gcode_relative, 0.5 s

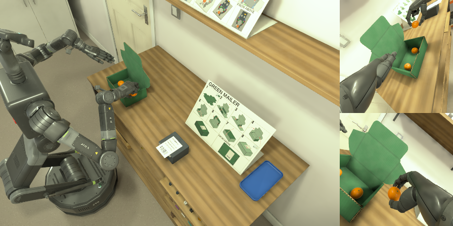R 489 -158 970, 49 11 -87, 84 20 50, 37, tips 15 19 124, 24 71 125, 7 71 125, -10 43 56, -22 41 51. L 435 179 977, 10 -9 -99, -74 66 -13, 29, tips 55 -104 75, 26 -143 97, 4 -154 102, -18 -145 97, -39 -120 89. Base. Camera 98 -1039 1932, 38 51 -78, 80 -60 0

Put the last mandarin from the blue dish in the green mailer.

T1 G91 G1 X9.2 Y48.8 Z-3.0 A-2.8 B8.1 C5.0 S21.5
T2 G91 G1 X-0.4 Y-0.4 Z0.3 A0.0 B0.0 C0.0 S29.9
